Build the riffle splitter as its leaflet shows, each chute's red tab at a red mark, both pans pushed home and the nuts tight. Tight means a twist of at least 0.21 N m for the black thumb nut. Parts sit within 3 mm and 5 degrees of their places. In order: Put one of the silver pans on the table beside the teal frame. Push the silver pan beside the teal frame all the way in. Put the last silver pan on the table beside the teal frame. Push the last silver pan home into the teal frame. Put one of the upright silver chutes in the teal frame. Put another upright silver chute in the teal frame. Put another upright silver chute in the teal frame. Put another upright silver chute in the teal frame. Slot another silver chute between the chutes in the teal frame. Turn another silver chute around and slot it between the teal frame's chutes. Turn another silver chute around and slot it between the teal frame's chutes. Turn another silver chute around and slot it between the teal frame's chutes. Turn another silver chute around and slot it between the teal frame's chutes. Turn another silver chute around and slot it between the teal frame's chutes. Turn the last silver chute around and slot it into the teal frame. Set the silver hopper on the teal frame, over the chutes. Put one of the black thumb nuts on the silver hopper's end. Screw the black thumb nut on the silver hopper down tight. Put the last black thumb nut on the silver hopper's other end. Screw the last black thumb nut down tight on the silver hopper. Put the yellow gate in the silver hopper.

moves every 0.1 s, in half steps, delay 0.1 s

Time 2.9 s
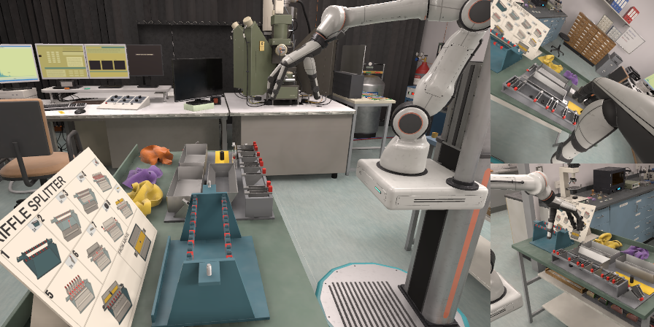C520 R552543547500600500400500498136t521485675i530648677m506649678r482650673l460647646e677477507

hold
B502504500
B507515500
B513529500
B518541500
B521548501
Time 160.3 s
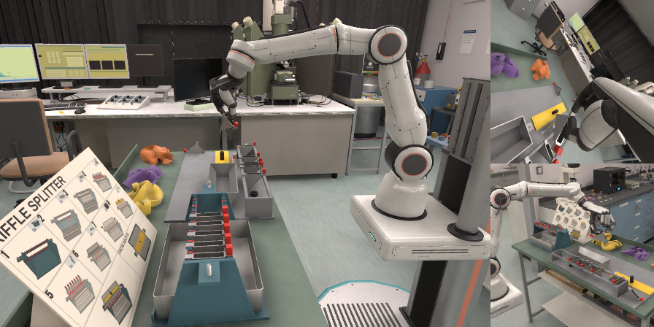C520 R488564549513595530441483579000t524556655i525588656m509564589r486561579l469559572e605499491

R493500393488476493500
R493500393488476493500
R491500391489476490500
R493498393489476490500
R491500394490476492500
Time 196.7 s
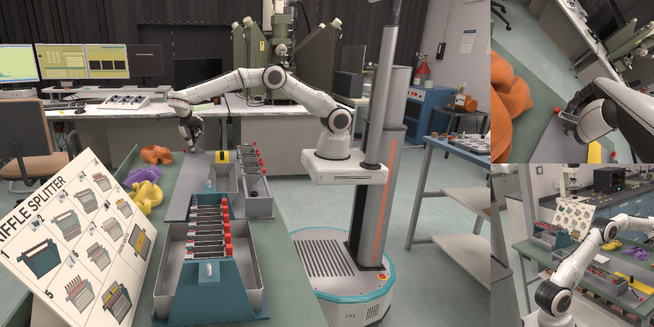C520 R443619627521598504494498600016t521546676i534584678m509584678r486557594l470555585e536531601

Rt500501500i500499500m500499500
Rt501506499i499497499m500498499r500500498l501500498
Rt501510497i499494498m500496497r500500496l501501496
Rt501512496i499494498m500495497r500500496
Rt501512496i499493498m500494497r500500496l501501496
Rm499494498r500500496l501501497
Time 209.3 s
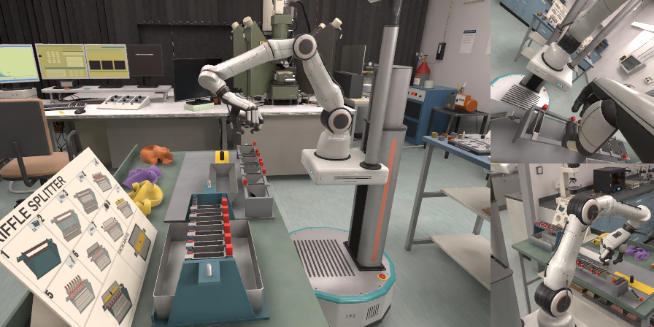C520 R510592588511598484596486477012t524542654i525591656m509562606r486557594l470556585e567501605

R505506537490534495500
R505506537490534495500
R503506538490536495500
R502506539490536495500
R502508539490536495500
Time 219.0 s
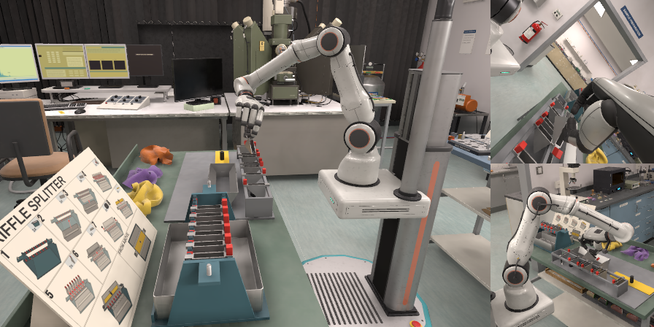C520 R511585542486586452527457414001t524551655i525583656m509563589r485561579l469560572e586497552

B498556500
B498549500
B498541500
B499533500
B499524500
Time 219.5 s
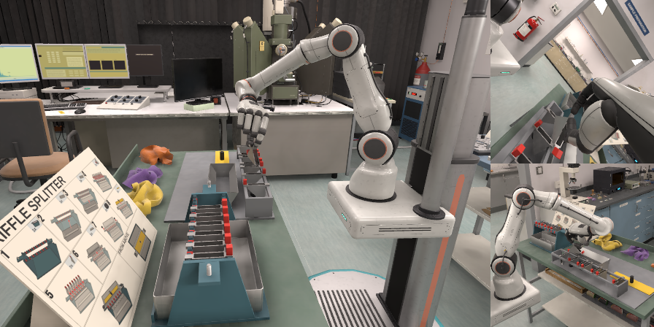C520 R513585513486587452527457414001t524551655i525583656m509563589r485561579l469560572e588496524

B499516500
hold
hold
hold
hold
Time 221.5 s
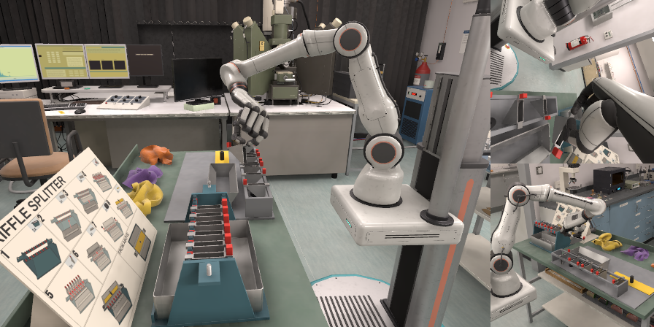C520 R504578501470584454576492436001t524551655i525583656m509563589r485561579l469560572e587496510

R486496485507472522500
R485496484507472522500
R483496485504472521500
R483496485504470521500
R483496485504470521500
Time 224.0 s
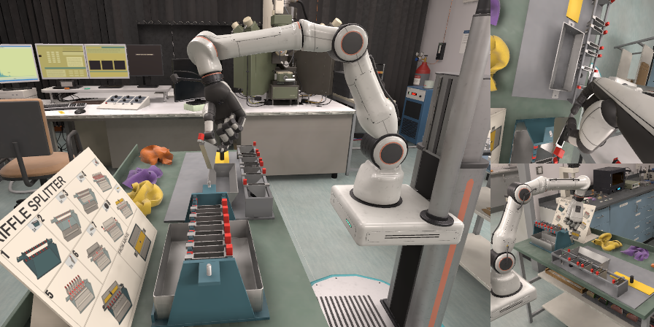C520 R484572473497570429546564561000t524552654i525584657m509563589r485561579l469560572e579498497

hold
hold
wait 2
R504496502
R504496502501498502500
hold
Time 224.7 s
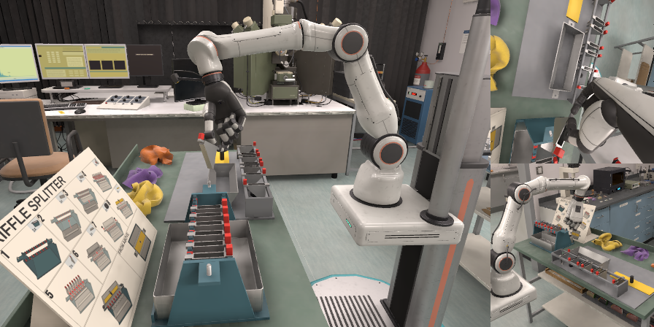C520 R485572473496570429546564561000t524552654i525584657m509563589r485561579l469560572e579498497

hold
R498496489500486504500t502509495i502492496
R493494478502470511500
R493492474503466512500
R494492476503466512500
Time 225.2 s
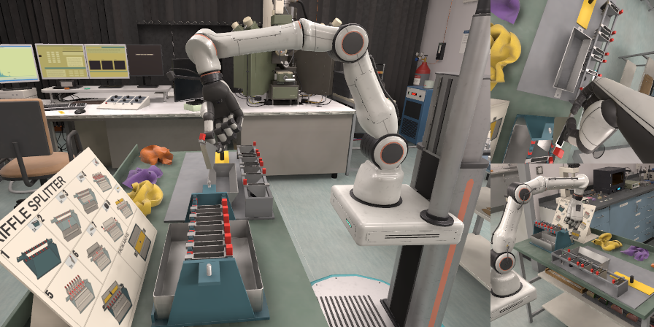C520 R484571470504571430533565568000t525552654i526584657m509563589r485561579l469560572e579498496

R494492476503466512500
R494492476503466512500
R494492476503466512500
R495490474503464512500
R496492476505466511500
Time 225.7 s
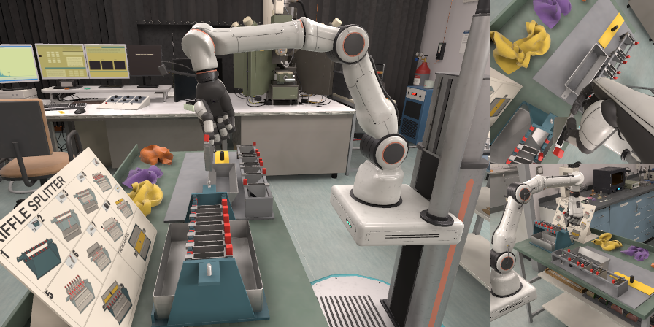C520 R482570463519575436502565576000t525552654i526584657m509563589r485561579l469560572e578499492

R494492476505466511500
R495492474505466511500
R496492476505466511500
R496490476505466511500
R495492477505466511500
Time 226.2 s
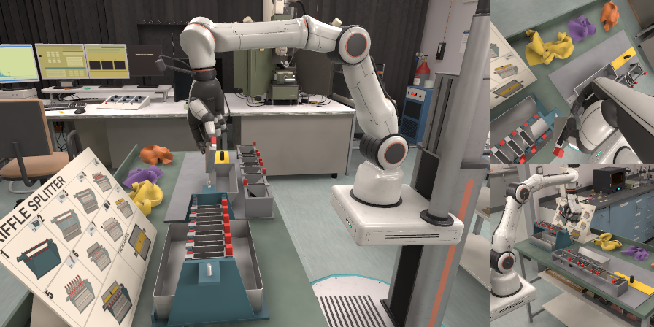C520 R481568457531580449470559574000t525552654i526584657m509563589r485561579l469560572e577500489

R496492476505466508500
R498492475505464508500
R498492475507466510500
R496490476507466510500
R496490476507466510500
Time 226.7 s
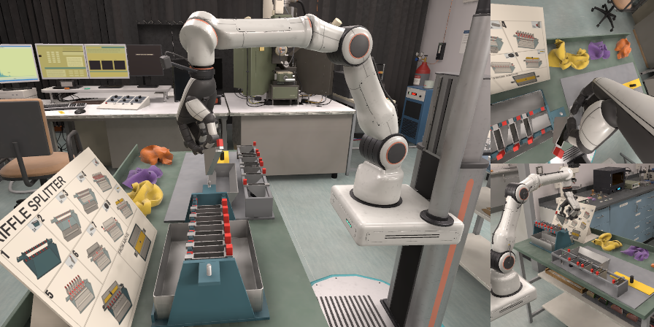C520 R480567451539586466442551563000t525552654i526584657m509563589r485561579l469560572e577500485

R496492476508466509500
R498492475507466507500
R496492476507466507500
R496490476508466509500
R496490476508466509500
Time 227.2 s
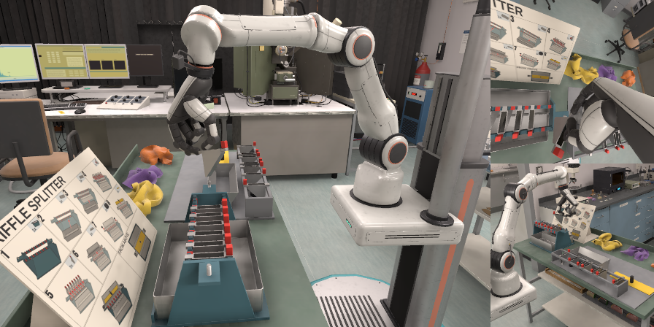C520 R478566445541590487420542543000t525552654i526584657m509563589r485561579l469560572e577501481

R498492475508466509500
R496494476510466508500
R498494475510466508500
R498494475510466508500
R499494477512468507500
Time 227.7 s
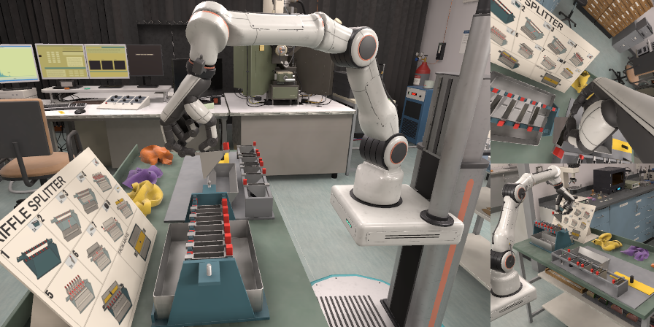C520 R477564438535593509407533518000t525552654i526584657m509563589r485561579l469560572e578501478

R499496477513468508500
R499500479510468508500
R499504484509472506500
R501526490505482504500
R500546493
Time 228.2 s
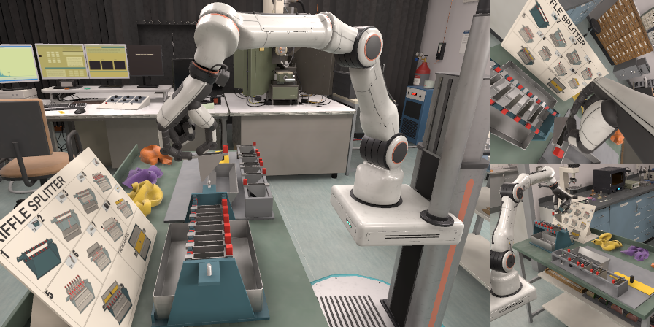C520 R475565434524593528404527493000t525552654i526584657m509563589r485561579l469560572e580501475

R501548497
R501536502498500501500
R504518502
R504504502
hold
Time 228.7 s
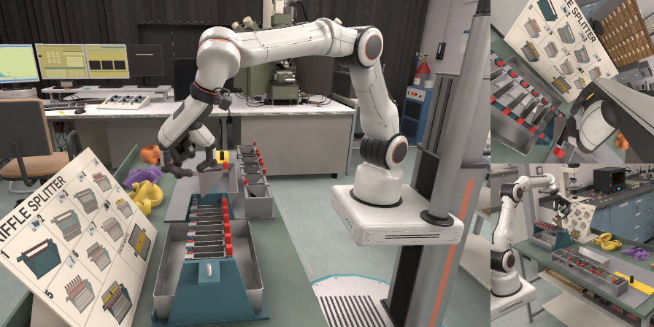C520 R475575433524593528404527492000t525552654i526584657m509563589r485561579l469560572e580501475

hold
R503500501497500507500
R502502499495500510500
R503502498495500510500
R503504501497500507500
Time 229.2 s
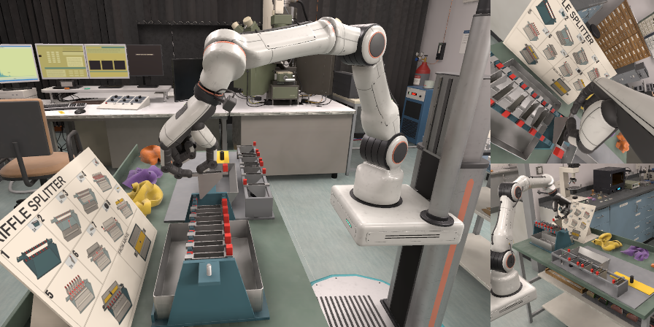C520 R475576432519595526403522491000t525552654i526584657m509563589r485561579l469560572e583500476

R503508501498500504500
R501512502499500503500
R502522503
R502532503
R499542503
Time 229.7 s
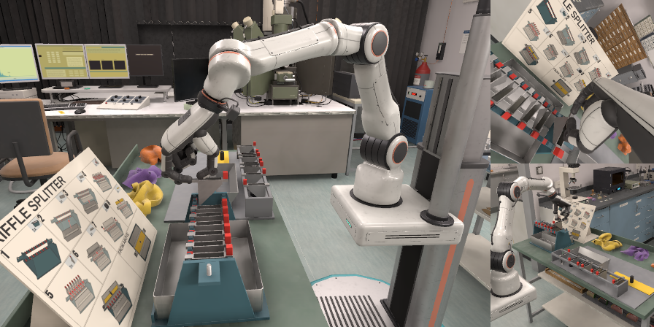C520 R475581432516595526402519491000t525552654i526584657m509563589r485561579l469560572e584499477

R499546503
R497542502
R497530502
R498520501
R499516503
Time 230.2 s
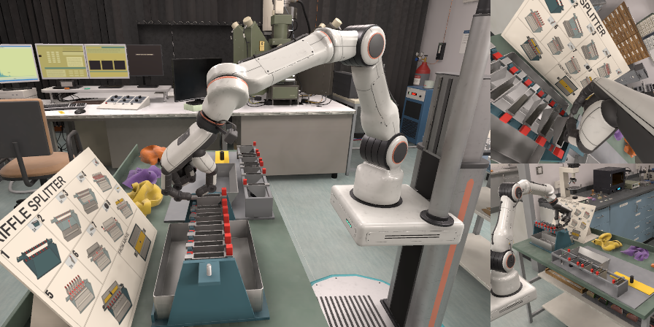C520 R473591432517595526402519491000t525552654i526584657m509563589r485561579l469560572e582500475

R501514502
R501510502
hold
hold
R501498502
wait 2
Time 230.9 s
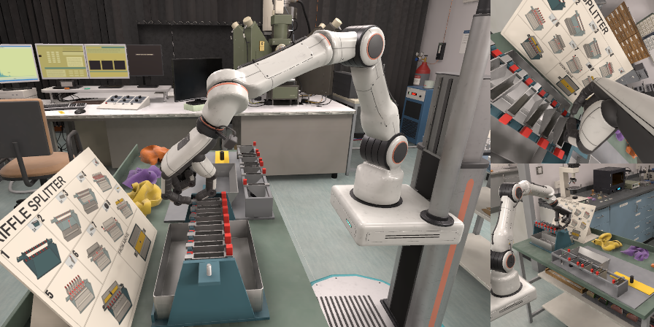C520 R473594432516595525402519491001t524551654i526583657m509563589r485561579l469560572e581500475

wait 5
Rt501507498i500495498
Rt500502499i500498499r501500500l499500500
Rt500499500i500501500
Rt500498500i500502500
R502498503t500498500i500503500
Rt500497500i500503500r499500500l501500500
Rt500493501i499505500m500499503r499499502l501500502
Rt500492501m500499508r499499505l502496504
Rt500493501m500498510r500499505l502495506
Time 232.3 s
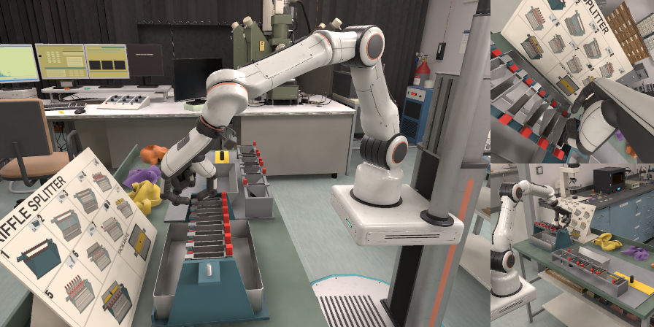C520 R473594432516595526402519491007t524547654i525588656m509563590r486560580l468560573e581500475

Rt500495500m499500509r500498509l501499505
R501494502t500497500m499500507l501500504
R499484498t500499500m500500503r500501504l501499504
R501474502t500501500i500501500m500500503r500500503l501499504
R514470522497500502500t500502500
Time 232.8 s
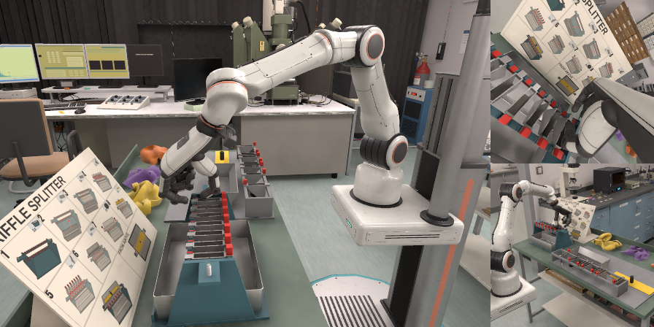C520 R473593431516595525402519491015t524539655i525591657m509561603r486558591l470555581e581500475

R527470549493500504500t500502500r500499502l500500502
R539470575492502505500
R546472589490502507500r500499501
R552478595489502505500
R554484598489502505500
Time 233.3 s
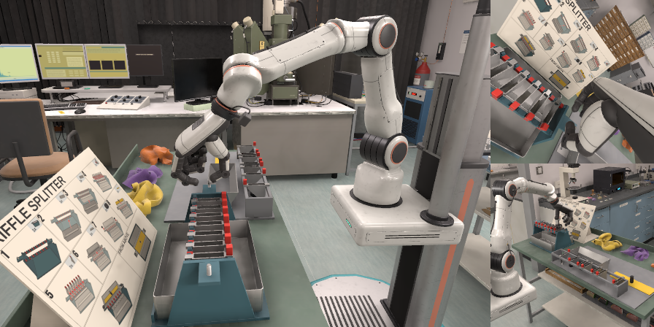C520 R480585445512597520401514490014t524542655i525592657m509561605r486557593l469555584e595493486

R553494599490504507500
R553502599492504505500
R551516593492502505500
R549532590492502505500
R547548587492502505500
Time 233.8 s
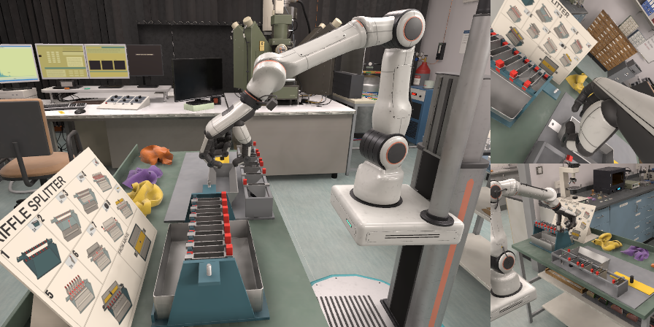C520 R494585471506599509401507491014t524542655i525592657m509561605r486557594l469555584e619489497

R541554578493502504500
R538556570493504504500
R532552560496504505500
R518542536499502503500
R509532518500500500500
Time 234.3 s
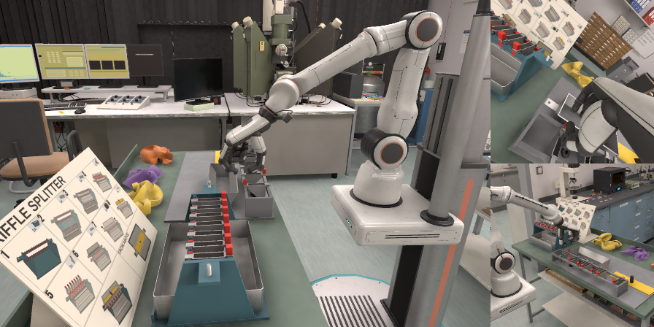C520 R505599490500600501400500493014t524542655i525592657m509561605r486557594l469555584e630490498

R503518505
hold
hold
R501498502
hold
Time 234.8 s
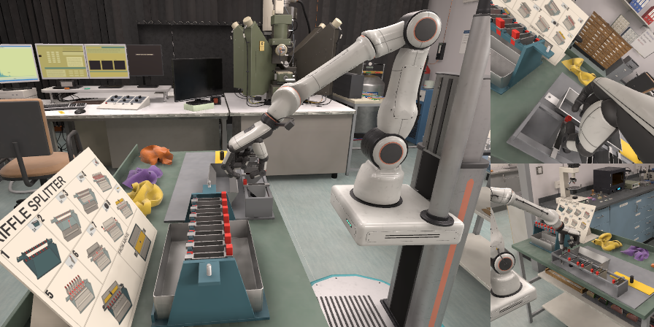C520 R506604492500600501400500493014t524542655i525592657m509561605r486557594l469555584e629489497

R501502502
R500512500
R500522500
R500526500500498500500
R501522502
R501512502
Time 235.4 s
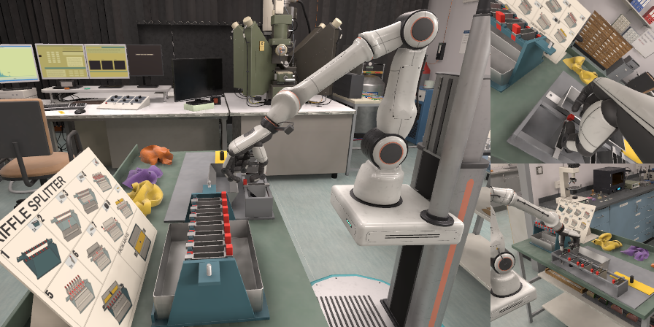C520 R506608492501600501400501493014t524542655i525592657m509561605r486557594l469555584e626489497

hold
hold
Rt500503500i500496500
Rt500504500i500495500
Rt500504500i500495500
Rt500503500i501494499
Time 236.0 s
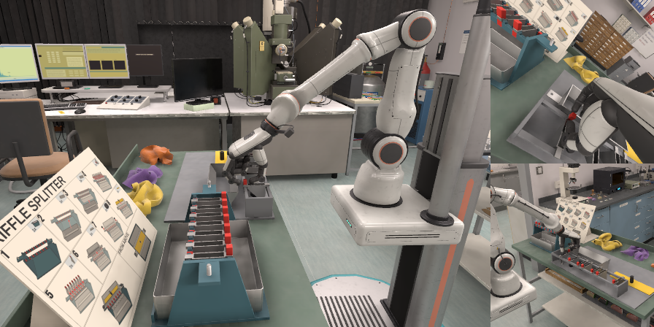C520 R506609492500600501400500492010t524544654i525589657m509561605r486557594l469555584e625489497

Ri501494499
Rt500502500i501495500
Rt500503500i500495500
Rt500503500i500495500
Rt500504501i500501500
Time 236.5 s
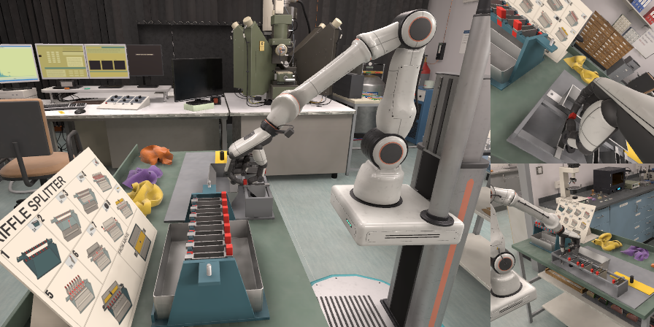C520 R506609492500600501400500492002t524548654i526582657m509561605r486557594l469555584e625489497

Rt500499500i500499499
Rt501502499i501495498m500500499r500500498l501501499
Rt501505497i501491496m500500495r500500496l501501497
Rt501508497i502491496r500500496l501501496
Rm500500495r500500496l501501496
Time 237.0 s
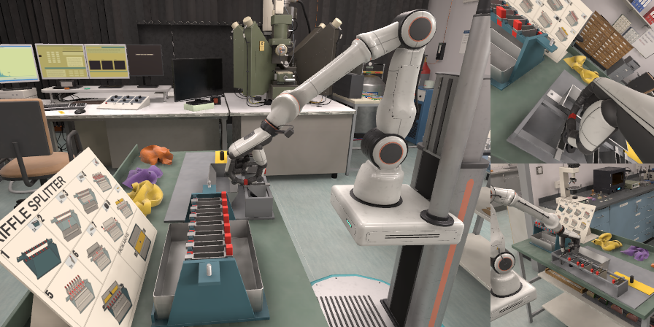C520 R506610492500600501400500492000t525550654i526579656m509562602r486557591l470556582e625489497

Rt501509497i502492496m500500496r500500496l501501496
Ri501492496m500500496r500501496l501501497
Rm500500496r500501496l500501497
Rm500500496r500501496l500501497
Rm500500496r500501496l500501497
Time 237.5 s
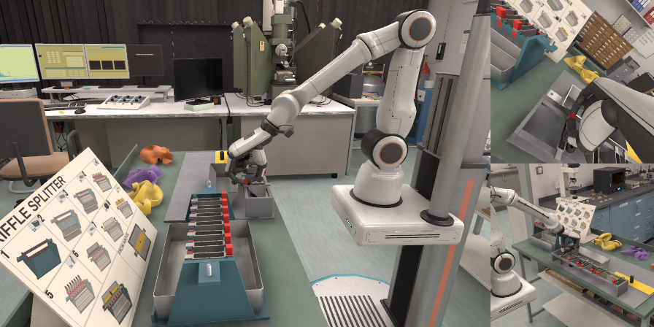C520 R506610492500600501400500492000t525551654i527579656m509562595r486558585l470558576e625489497

R498500501m500501496r500501497l500501497
R497502499r499501497
Rm500502498r499502498
hold
hold
R500484500
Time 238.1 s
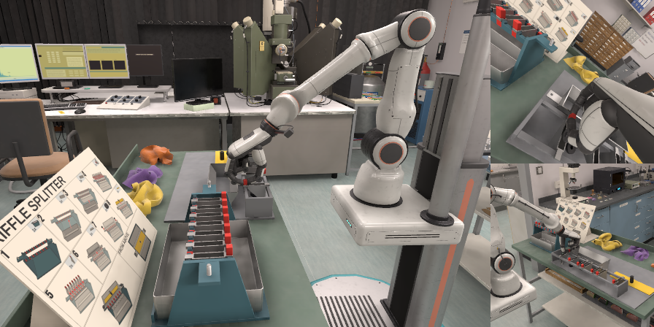C520 R505610492500600501400500492000t525551654i526579656m509564589r486560580l469559573e625489497

R500464500
R498440501
R500424500
R498414489
R495414477
